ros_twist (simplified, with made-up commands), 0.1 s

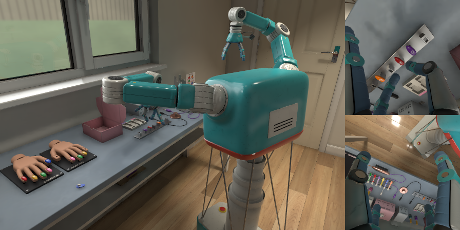R 329 -186 372, 0 0 -100, 0 100 0, 126, tips 0 -73 123, 72 0 123, 0 72 123, -72 0 123. L 435 284 83, 13 5 -99, -33 94 1, 19, tips 0 16 123, 92 0 112, 0 -16 123, -96 0 109. Base. Camera -557 834 560, 76 -53 -37, -57 -82 0

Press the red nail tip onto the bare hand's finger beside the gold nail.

right_twist: {linear: {x: 0.000, y: 0.000, z: 0.000}, angular: {x: 0.00, y: 0.00, z: 0.00}}
right_gripper: {position: 0.126}
right_thumb: {thumb_x: 0.000, thumb_y: 0.000, thumb_z: 0.000}
right_index: {index_x: 0.000, index_y: 0.000, index_z: 0.000}
right_middle: {middle_x: 0.000, middle_y: 0.000, middle_z: 0.000}
right_ring: {ring_x: 0.000, ring_y: 0.000, ring_z: 0.000}
left_twist: {linear: {x: 0.030, y: -0.018, z: -0.064}, angular: {x: 0.00, y: 0.00, z: 0.00}}
left_gripper: {position: 0.019}
left_thumb: {thumb_x: 0.000, thumb_y: 0.000, thumb_z: 0.000}
left_index: {index_x: 0.000, index_y: 0.000, index_z: 0.000}
left_middle: {middle_x: 0.000, middle_y: 0.000, middle_z: 0.000}
left_ring: {ring_x: 0.000, ring_y: 0.000, ring_z: 0.000}
cmd_vel: {linear: {x: 0.000, y: 0.000}, angular: {z: 0.00}}
